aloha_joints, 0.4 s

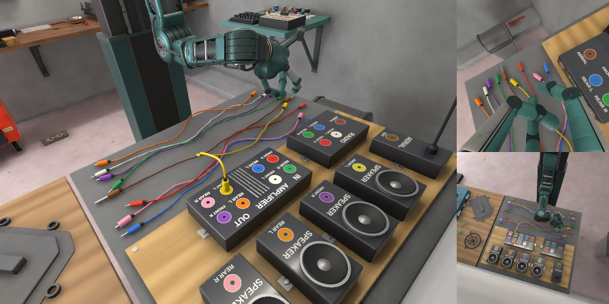R joints -2 -1 105 73 -108 75, 360 194 113, 11 57 -82, 54 -72 -43, 27, tips 0 30 106, 16 9 152, -16 9 153. Torso joints 747. Base. Camera 791 -368 436, -63 48 -61, 65 76 -8
[-0.041, -0.011, 1.830, 1.271, -1.882, 1.308, 0.19, 0.000, 0.030, 0.106, 0.016, 0.009, 0.152, -0.016, 0.009, 0.153, 0.747, 0.000, 0.000, 0.000]

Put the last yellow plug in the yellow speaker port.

[-0.091, 0.007, 1.588, 1.371, -1.818, 1.472, 0.18, 0.000, 0.030, 0.106, 0.015, 0.009, 0.152, -0.016, 0.009, 0.152, 0.747, 0.000, 0.000, 0.000]
